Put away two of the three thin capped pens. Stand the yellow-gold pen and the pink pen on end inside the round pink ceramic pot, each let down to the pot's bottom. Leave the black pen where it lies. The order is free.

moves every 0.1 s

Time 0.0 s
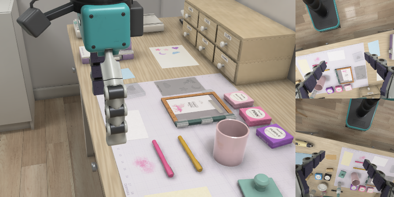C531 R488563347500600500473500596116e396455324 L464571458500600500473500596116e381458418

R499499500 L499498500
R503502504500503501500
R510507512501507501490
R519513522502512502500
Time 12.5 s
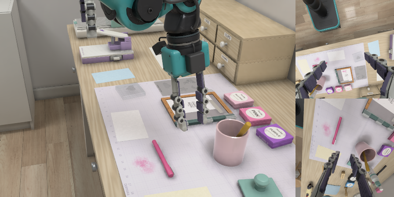C531 R524599399514599492590490542036e438486356 L464571458500600500473500596116e381458418

R477519485520505512500
R480520486519506512500
R483521487519506512500
R487519490518505511500
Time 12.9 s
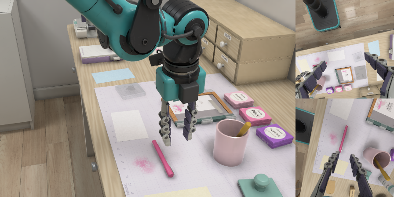C531 R517607394501599514594494534036e441486349 L464571458500600500473500596116e381458418

R491517493516504510500
R494513496513503508500
R497509498509502506500
R498505499
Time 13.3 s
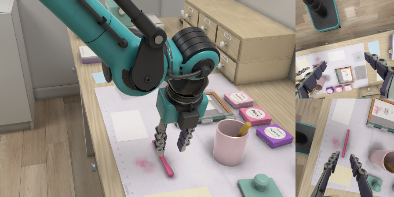C531 R515612393492595531596499529036e446489345 L464571458500600500473500596116e381458418

hold
R499500499501500500500
hold
hold
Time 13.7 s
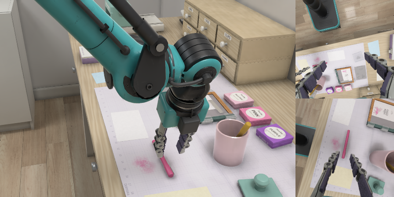C531 R515613392491594533596499529036e446490345 L464571458500600500473500596116e381458418

hold
R499510500500501501500
R499521500
R499531500
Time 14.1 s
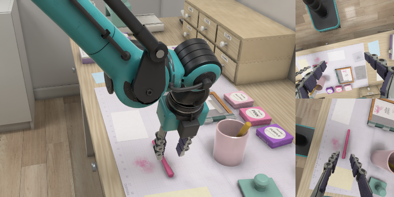C531 R515616393491594533596500528036e448493345 L464570458500600500473500596116e381458418

R499532500500500500492
R499526500
R499518500500500500500
R499509499
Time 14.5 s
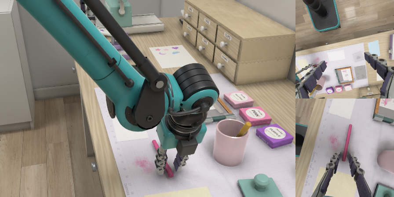C531 R515627393490594533596500528028e452499347 L464571458500600500473500596116e381458418

R499503499
hold
hold
R500499499500500500490
R500499499500500500490
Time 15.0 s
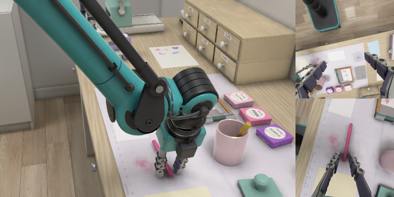C531 R514628393490594533596500528028e452500347 L464571458500600500473500596116e381458418

R499499499500500500490
R499499500500500500479
hold
hold
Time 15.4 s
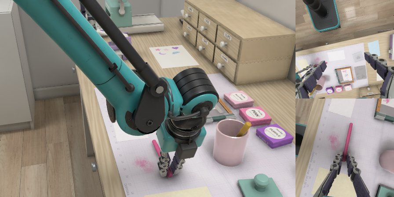C531 R515628393490594533596500528014e452500347 L464571458500600500473500596116e381458418

R500493500
R500482500499499499500
R501467501496498496500
R503452502491495491500
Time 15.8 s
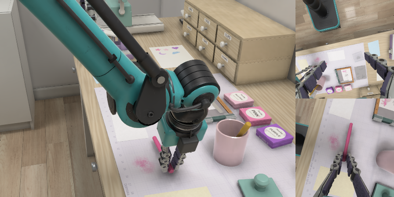C531 R515623393491595531596500529013e450497347 L464571458500600500473500596116e381458418

R508444503488493487500
R513443503486491486500
R519447502485491485500
R524452500485491485500
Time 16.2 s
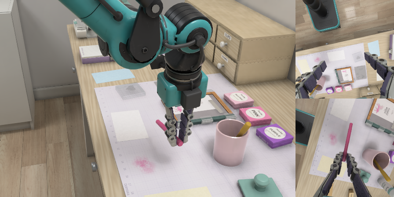C531 R519604394504599516592491539013e440484348 L464571458500600500473500596116e381458418

R527457499485491484500
R529461499485491484500
R530465499485491484500
R531469499484491485500
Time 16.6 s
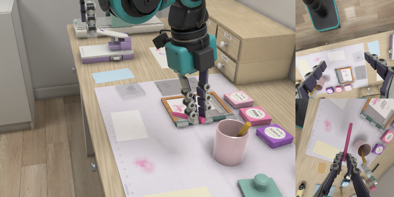C531 R529591394520598499584483551013e435480350 L464571458500600500473500596116e381458418

R531473500484491485500
R530476500484491484500
R528479501485491484500
R525481501485491484500
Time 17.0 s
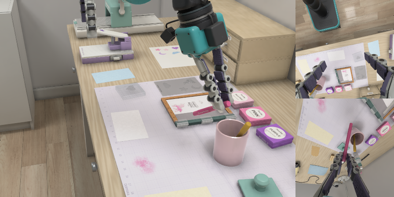C531 R540582394538591485575479563013e434481354 L464571458500600500473500596116e381458418

R523484503485491485500
R520487504485491484500
R516490505484491484500
R512492507484491484500
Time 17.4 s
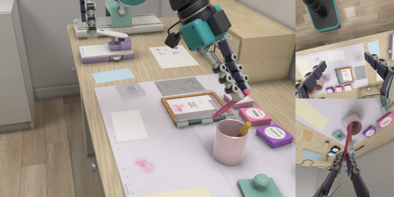C531 R547578396556579474564479574013e433483358 L464571458500600500473500596116e381458418

R508493508484491485500
R503495510485491485500
R499496510486492486500
R495497509488493488500
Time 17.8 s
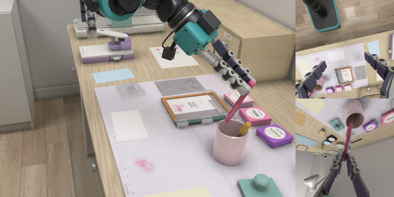C531 R549576399572562468552484584013e433486363 L464571458500600500473500596116e381458418

R495498507491495492500
hold
hold
hold
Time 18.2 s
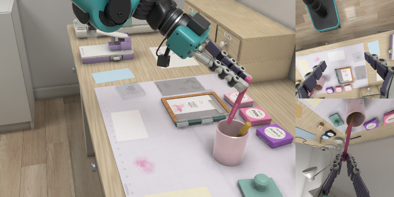C531 R548576401577554467547487587013e432488365 L464571458500600500473500596116e381458418

hold
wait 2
R499508499
R499520500500499499500
R498533501
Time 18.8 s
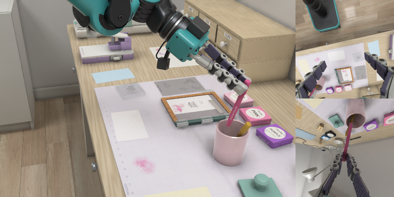C531 R548579401577554467547487588013e433489366 L464571458500600500473500596116e381458418

R498541502
R498543502
R498540501
R498532501
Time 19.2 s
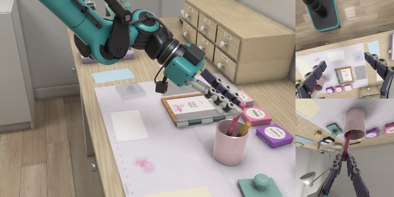C531 R548594402578553467546487588013e437498371 L464571458500600500473500596116e381458418

R498524500
R498516500
R498510499
R499505499
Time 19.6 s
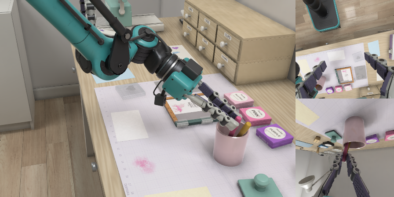C531 R547601403578553467546487588013e439504372 L464571458500600500473500596116e381458418

R499501499
hold
hold
R500499499500500500517
hold
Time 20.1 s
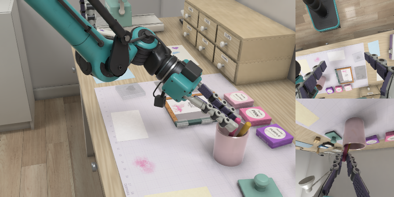C531 R547602403578553467546487588013e439504373 L464571458500600500473500596116e381458418

hold
hold
hold
hold
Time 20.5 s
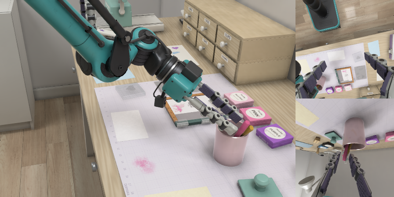C531 R547602403578553467546487588030e439504373 L464571458500600500473500596116e381458418

R496494500
R490486502
R483473506500500500510
R478459508
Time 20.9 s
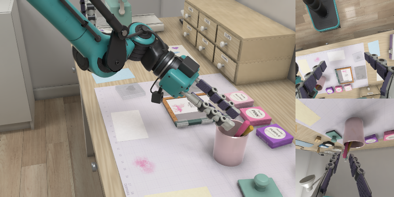C531 R545599404578553467546487588031e437501372 L464571458500600500473500596116e381458418

R477448509500500500540
R480442507500500500540
R486443504500500499540
R491447502500500499540
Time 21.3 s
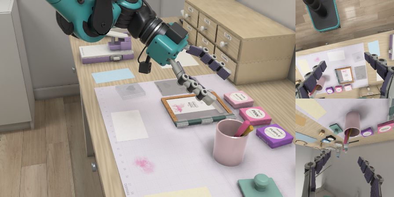C531 R538580407578554467546487588093e429487369 L464571458500600500473500596116e381458418

R496459500
R498476499
hold
R500497499
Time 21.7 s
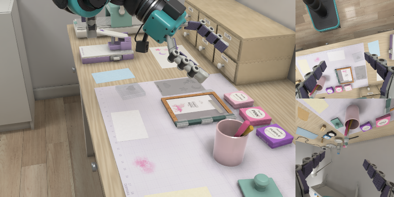C531 R537570407578553467546487588116e425482366 L464571458500600500473500596116e381458418

hold
hold
hold
hold
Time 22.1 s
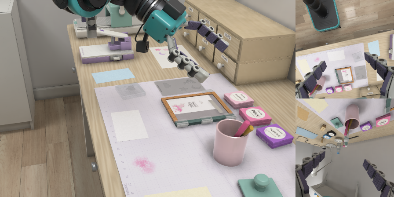C531 R537570407578553467546487588116e425482366 L464571458500600500473500596116e381458418

hold
hold
hold
hold
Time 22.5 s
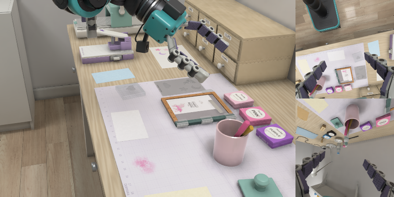C531 R537570407578553467546487588116e425482366 L464571458500600500473500596116e381458418

done
